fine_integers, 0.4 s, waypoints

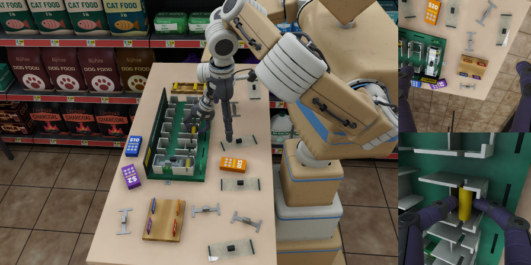R 443 -157 52, 38 -6 -92, -92 11 -38, 18, tips 0 -17 145, 0 18 146. L 342 144 411, 0 0 -100, -18 98 0, 126, tips 0 75 146, 0 -74 147. Base. Camera 376 806 1051, 3 -69 -72, -100 1 -6
44344,-15708,5244,-18950,21396,-4324,1814,0,-1664,14460,0,1810,14600,34228,14381,41121,-2772,31273,-28,12610,0,7457,14601,0,-7407,14654,0,0,0

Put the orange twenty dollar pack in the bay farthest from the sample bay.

42080,-13098,9445,-21102,20206,-3771,2348,0,-2048,14548,0,1912,14634,34233,14324,41135,-2774,31274,-27,12610,0,7458,14601,0,-7408,14654,13,-2,1
